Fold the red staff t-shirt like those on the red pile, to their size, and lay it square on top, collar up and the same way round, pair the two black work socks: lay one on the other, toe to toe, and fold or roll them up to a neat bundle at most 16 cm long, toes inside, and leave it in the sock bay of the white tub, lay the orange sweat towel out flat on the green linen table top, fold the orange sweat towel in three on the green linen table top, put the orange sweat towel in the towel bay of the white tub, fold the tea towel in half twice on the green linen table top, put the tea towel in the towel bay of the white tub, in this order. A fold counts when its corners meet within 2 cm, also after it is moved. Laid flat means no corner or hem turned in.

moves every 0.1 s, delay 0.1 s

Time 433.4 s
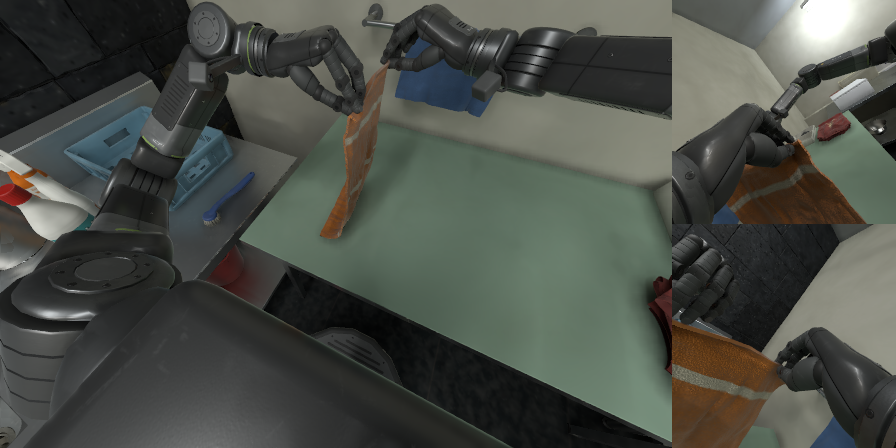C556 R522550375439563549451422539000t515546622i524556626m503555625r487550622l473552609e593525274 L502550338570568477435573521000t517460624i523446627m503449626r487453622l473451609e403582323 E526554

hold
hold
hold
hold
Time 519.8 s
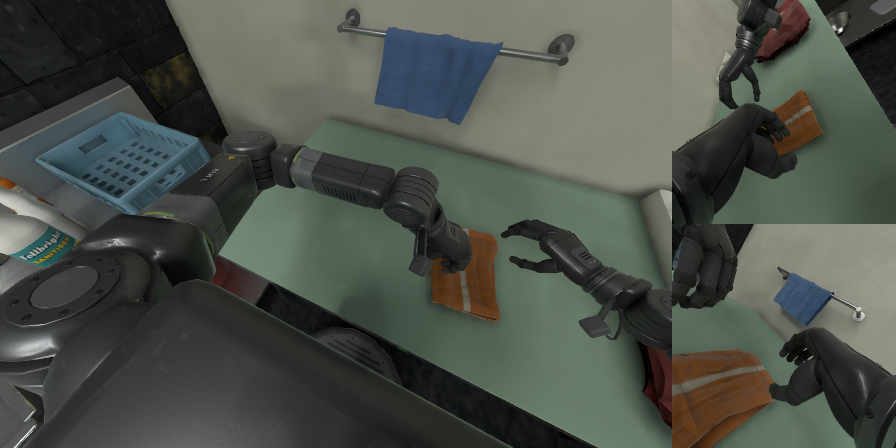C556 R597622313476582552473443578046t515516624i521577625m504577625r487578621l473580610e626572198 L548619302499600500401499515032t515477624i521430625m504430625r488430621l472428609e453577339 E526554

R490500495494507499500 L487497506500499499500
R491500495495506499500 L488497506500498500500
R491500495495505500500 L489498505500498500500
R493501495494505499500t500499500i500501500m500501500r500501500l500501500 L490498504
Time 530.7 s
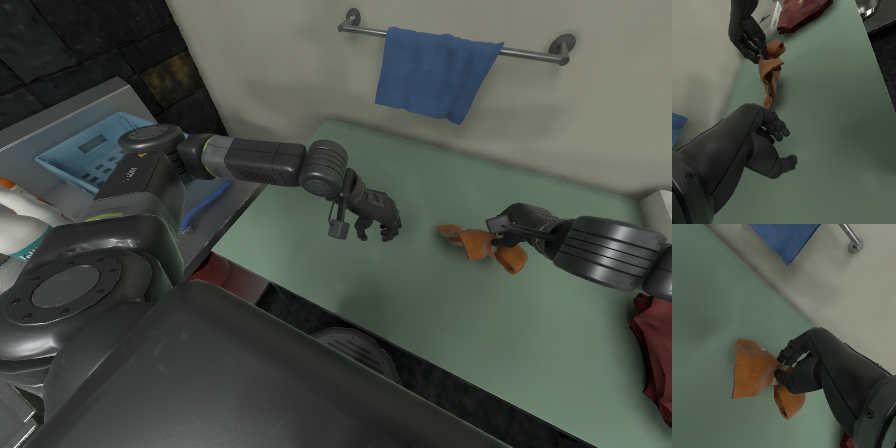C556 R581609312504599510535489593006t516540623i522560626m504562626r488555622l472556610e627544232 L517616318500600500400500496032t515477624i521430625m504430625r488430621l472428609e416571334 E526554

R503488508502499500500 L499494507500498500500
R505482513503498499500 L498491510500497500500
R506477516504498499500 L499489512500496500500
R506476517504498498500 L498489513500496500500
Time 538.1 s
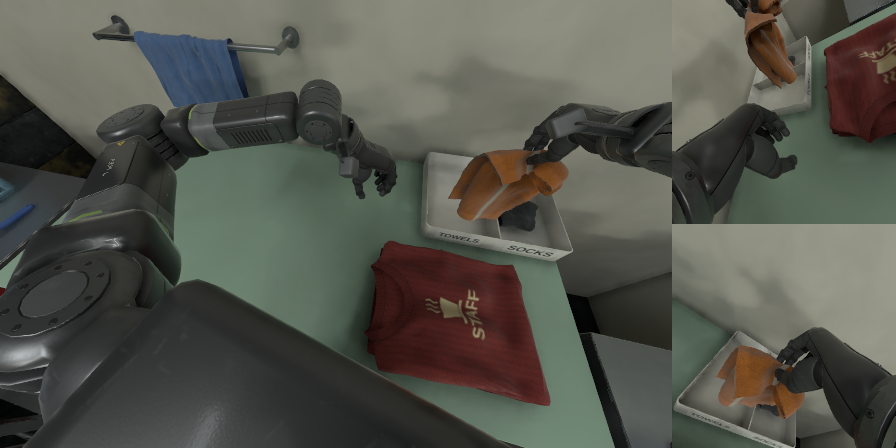C556 R586574335507595530523469592006t515541623i522561626m504562626r487555622l472555610e624531234 L515601339500600500403500475032t515477624i521430625m504430625r488430621l472428609e414563335 E526554

hold
R500499499
hold
hold
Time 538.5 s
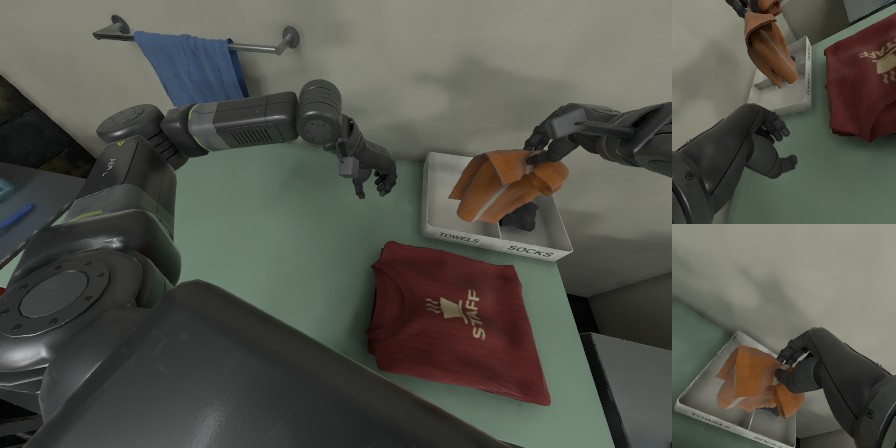C556 R586573335507595530523469592006t515541623i522561626m504562626r487555622l472555610e624531234 L515601339500600500403500475032t515477624i521430625m504430625r488430621l472428609e414563335 E526554

hold
E495499
E474496
E442490
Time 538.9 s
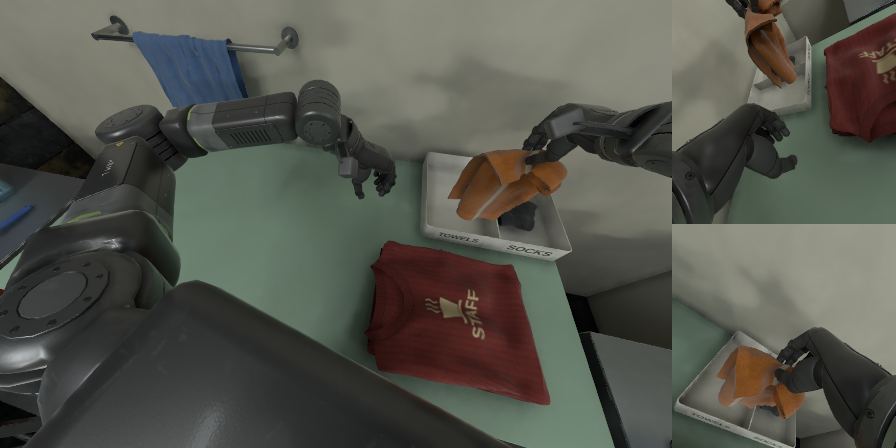C556 R585574335507595530522469593006t515541623i522561626m504562626r487555622l472555610e624531234 L515601339500600500403500475032t515477624i521430625m504430625r488430621l472428609e414563335 E526554

E410485
E392482
E394483
E417486
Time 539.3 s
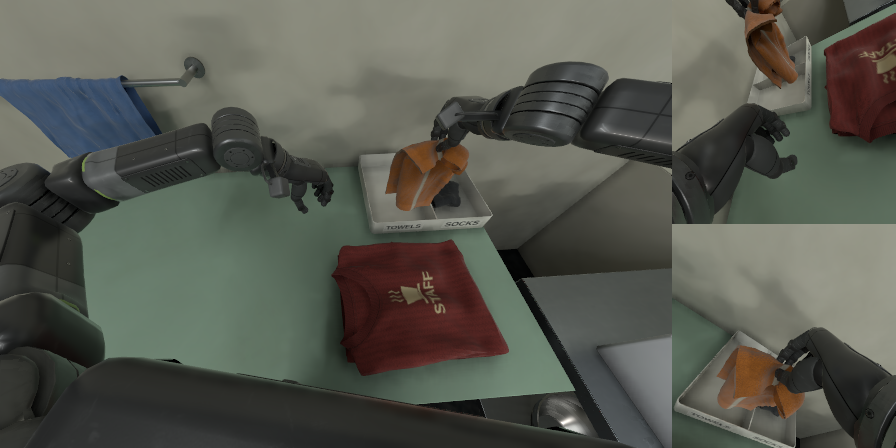C553 R543575360496595530488469594006t515541623i522561626m504562626r487555622l472555610e615532279 L476602338500600500419500442032t515477624i521430625m504430625r488430621l472428609e383564298 E505551

L500499499
hold
hold
hold
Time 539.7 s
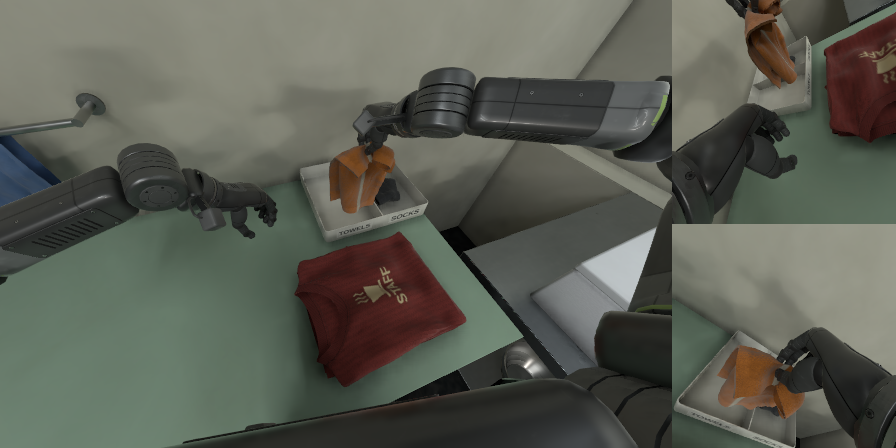C551 R514575367489595529467469589006t515541623i522561626m504562626r487555622l472555610e602533304 L454603330500600500434500425032t515477624i521430625m504430625r488430621l472428609e372565271 E492549

hold
hold
hold
hold
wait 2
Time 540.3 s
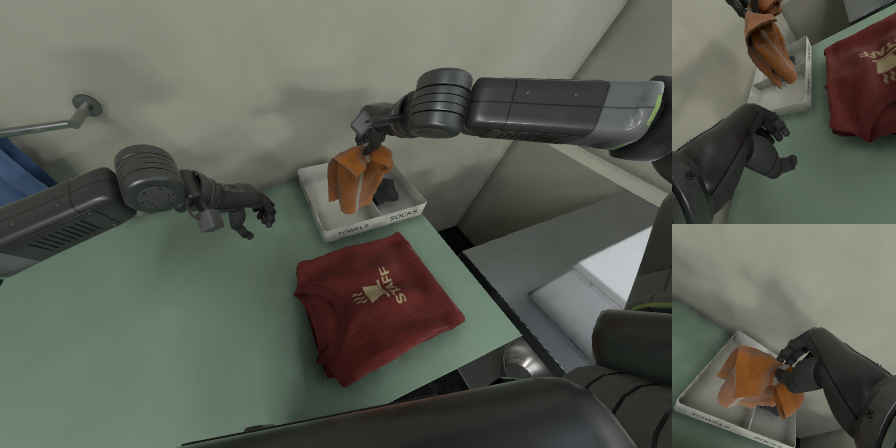C551 R513575367489595529467469589006t515541623i522561626m504562626r487555622l472555610e602533304 L453603330500600500434500425032t515477624i521430625m504430625r488430621l472428609e372565270 E491549

hold
hold
hold
hold
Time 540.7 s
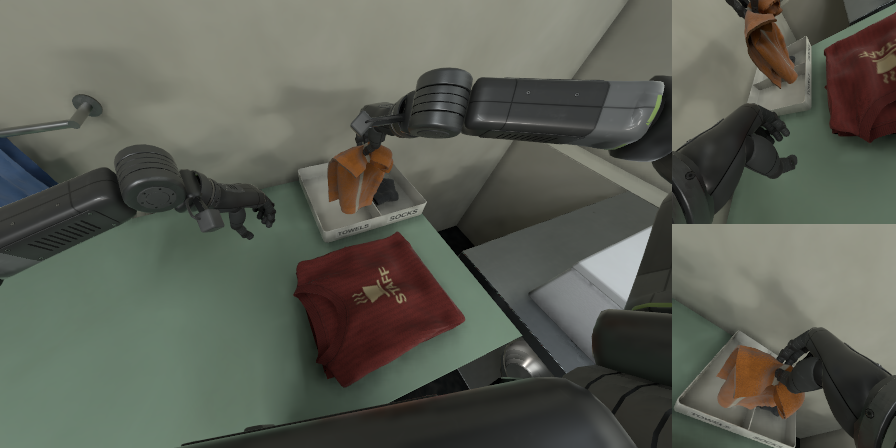C551 R513575367489595529467469589006t515541623i522561626m504562626r487555622l472555610e602533304 L453603330500600500434500425032t515477624i521430625m504430625r488430621l472428609e372565270 E491549

R499498502
R497498505
R494498512501500500500
R492498517502500501500
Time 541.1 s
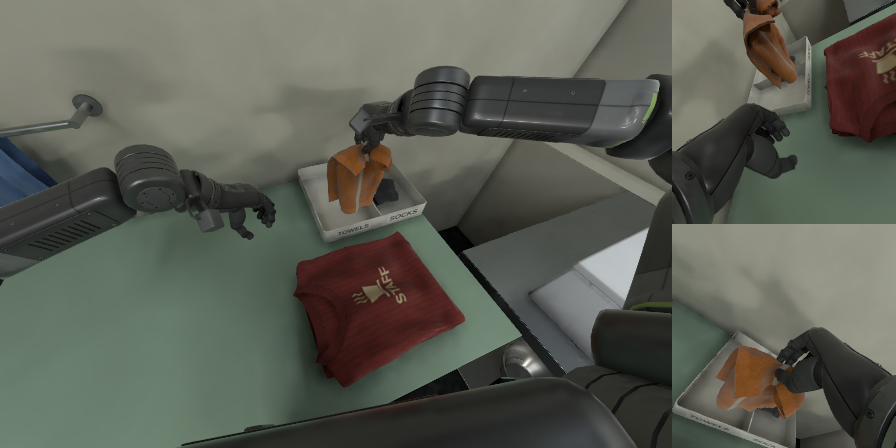C551 R513575368489595529467469589006t515541623i522561626m504562626r487555622l472555610e601533305 L453603330500600500434500425032t515477624i521430625m504430625r488430621l472428609e371565270 E491549

R491498522
R490498524502500501500
R489497524502500501500
R489497524503500501500e484498510
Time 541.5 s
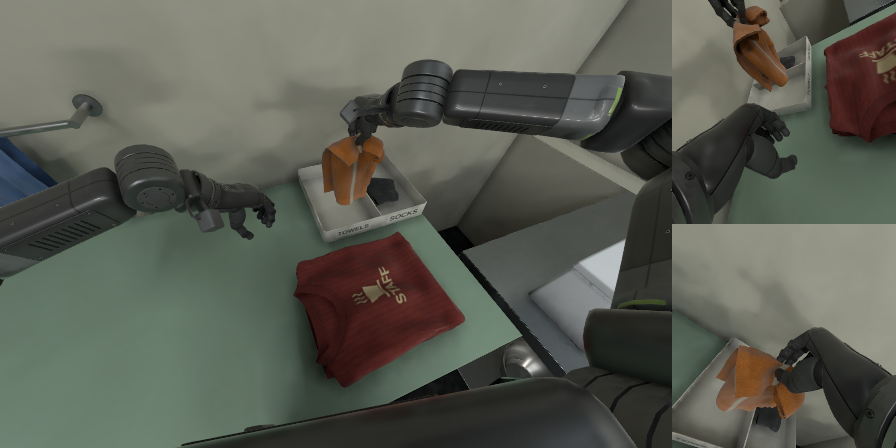C551 R509575377488594531467467588006t515541623i522561626m504563626r487555622l472555610e597533309 L453603330500600500434500425032t515477624i521430625m504430625r488430621l472428609e372565270 E491549

R490498524
R490498524503500500500
R490499523503500501500
R489498523
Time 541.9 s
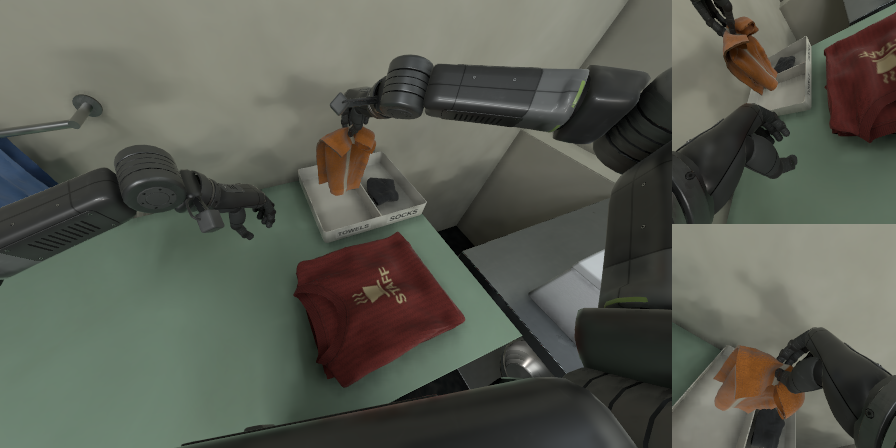C551 R505574387488594533467465587006t515541623i522561626m504563626r487555622l472555610e591533313 L453603330500600500434500425032t515477624i521430625m504430625r488430621l472428609e372565270 E491549

R490499522502500501500
R490498522502500501500
R491498522503500501500
R490498522e482502508
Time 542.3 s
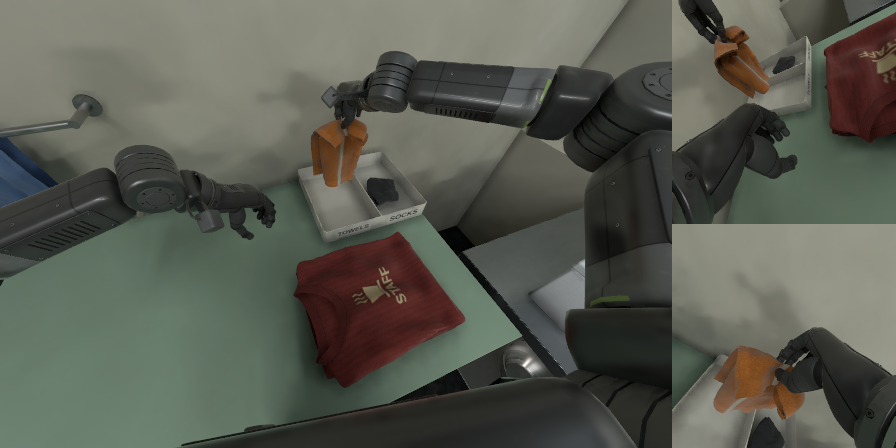C551 R501574396486593535467462587006t515541623i522561626m504563626r487555622l472555610e584535316 L453603330500600500434500425032t515477624i521430625m504430625r488430621l472428609e372565270 E491549

R490499522503500501500e481502508
R490499522e480502508
R490502522502500501500
R490504522
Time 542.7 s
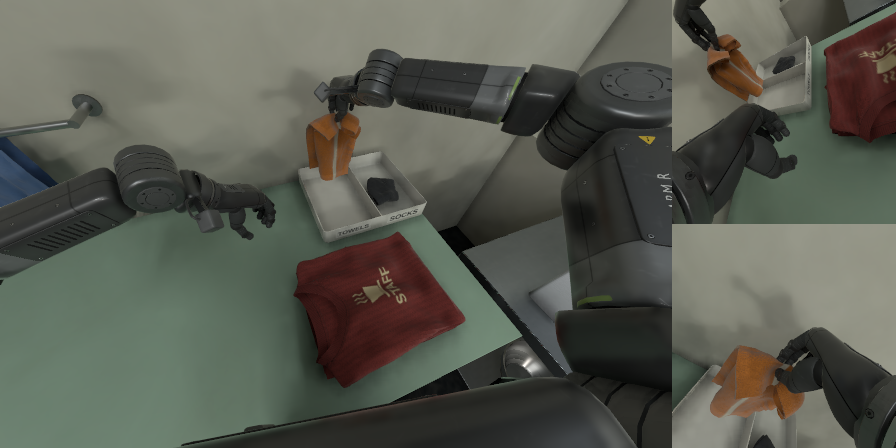C551 R497575405486592538467460585006t516541623i522561626m504563626r487555622l472555610e577536319 L453603330500600500434500425032t515477624i521430625m504430625r488430621l472428609e372565270 E491549

R490510522
R491512523502500500500
R491515521
R492516518
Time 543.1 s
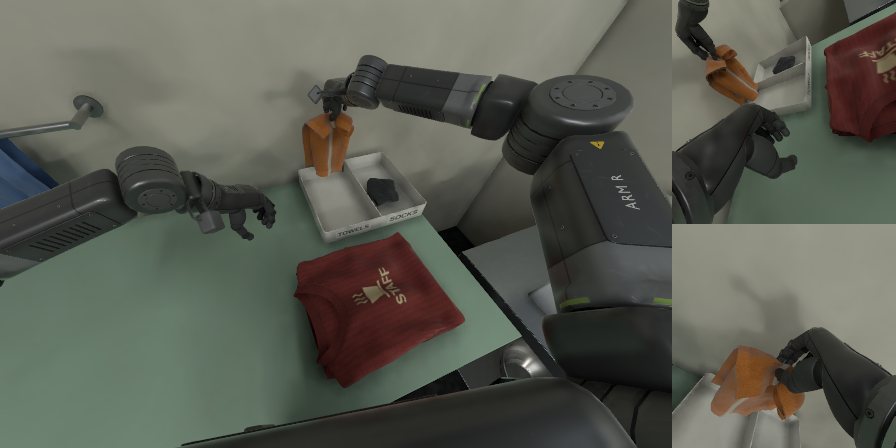C551 R493578413485591538467459585005t516541623i522561626m504563626r487555622l472555610e569540323 L453603330500600500434500425032t515477624i521430625m504430625r488430621l472428609e372565270 E491549

R493518514501500501500
R494520511
R496522508e487512503
R497523505
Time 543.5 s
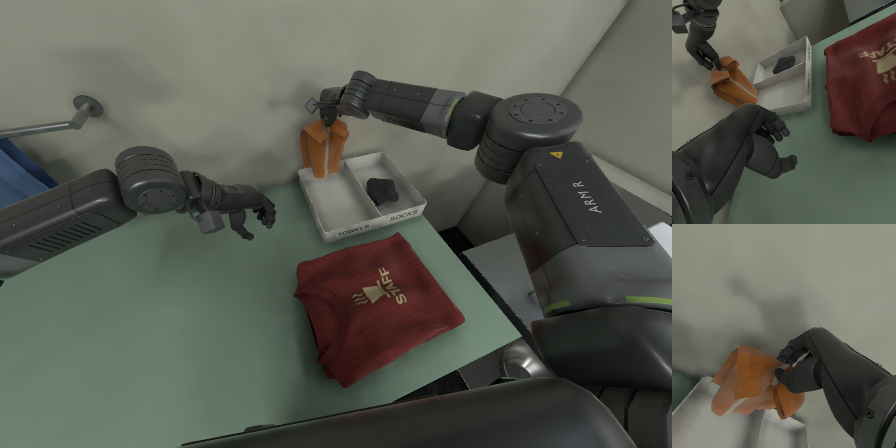C551 R490587420485591539467458585005t516542623i522561626m504563626r487555622l472555610e562546325 L453603330500600500434500425032t515477624i521430625m504430625r488430621l472428609e372565270 E491549

R500522499499500499500
R502520492498500499500
R506516486498500499500
R508514482498500499500
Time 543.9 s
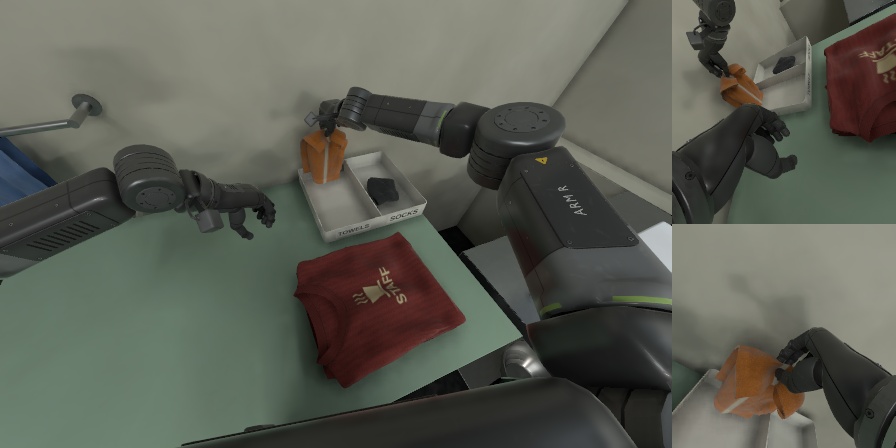C551 R490595419486592537467460585006t516541623i522561626m504563626r487555622l472555610e560549325 L453603330500600500434500425032t515477624i521430625m504430625r488430621l472428609e372565270 E491549

R507509483
R505505487499500500500
R503502493
R501500497499500500500
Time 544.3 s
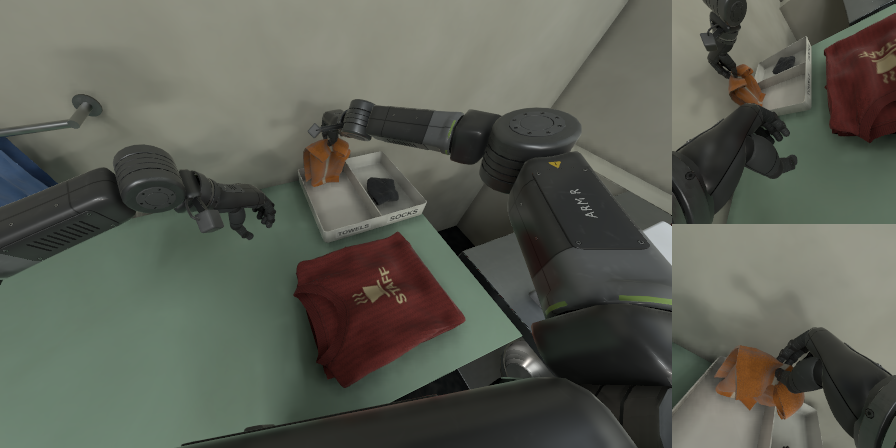C551 R491599414486592536466462586006t516541623i522561626m504563626r487555622l472555610e565550324 L453602330500600500434500425032t515477624i521430625m504430625r488430621l472428609e372565270 E491549

hold
hold
hold
hold
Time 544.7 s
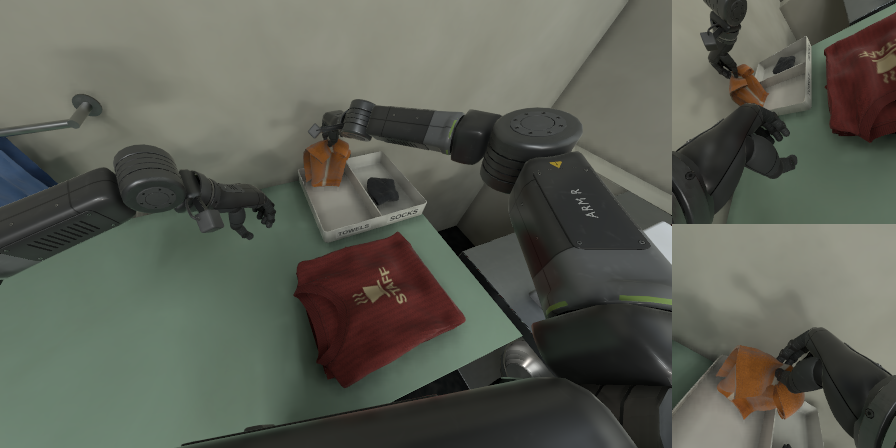C551 R492599414486593535466463586006t516541623i522561626m504563626r487555622l472555610e566550324 L453603330500600500434500425032t515477624i521430625m504430625r488430621l472428609e372565270 E491549

hold
R501498499
hold
hold
